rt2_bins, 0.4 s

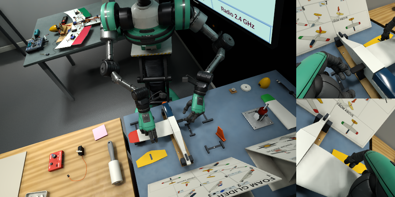R 613 25 73, 1 2 -100, 98 21 1, 89, tips 15 -5 124, 24 100 126, 6 98 125, -10 40 66, -21 39 60. L 529 197 82, 6 -49 -87, -99 -14 1, 28, tips 15 -25 124, 24 -68 125, 6 -68 125, -10 -40 66, -22 -39 60. Base. Camera 984 132 861, -59 -14 -79, -5 99 -14

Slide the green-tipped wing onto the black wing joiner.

0 128 128 132 128 128 128 10 128 128 128 128 127 128 128 128 128 128 128 128 128 128 128 127 131 129 128 128 128 180 128 128 128 128 128 128 128 128 128 128 128 128 128 128 128 128 128 128
